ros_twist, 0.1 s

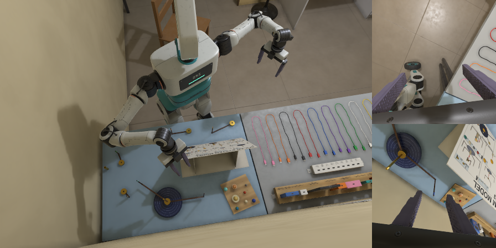R 486 -308 318, 39 6 -92, -18 98 -1, 55. L 239 460 267, 0 0 -100, 99 17 0, 128. Base. Camera 728 -380 1395, -37 18 -91, 54 84 -5

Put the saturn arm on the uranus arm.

right_twist: {linear: {x: -0.086, y: 0.267, z: -0.021}, angular: {x: 0.02, y: -0.01, z: 0.26}}
right_gripper: {position: 0.055}
left_twist: {linear: {x: 0.000, y: 0.000, z: 0.000}, angular: {x: 0.00, y: 0.00, z: 0.00}}
left_gripper: {position: 0.128}
cmd_vel: {linear: {x: 0.000, y: 0.000}, angular: {z: 0.00}}
